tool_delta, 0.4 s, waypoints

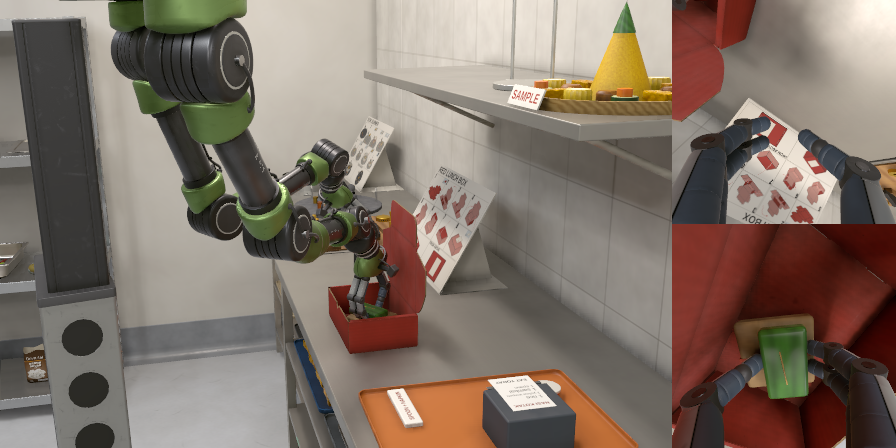R 65 667 1650, -1 100 0, -68 0 -74, 43, tips 0 -30 145, 12 31 146, -12 31 147. L 50 540 1887, 53 84 10, -60 29 74, 30, tips 0 24 145, 12 -23 147, -12 -23 146. Base. Camera 1571, -1 27 96, 100 3 0

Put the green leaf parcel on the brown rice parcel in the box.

R501499501500500500499t500498500i500501500m500501500 L500500500500500500499t500500500i500501499m500500500 B500500500
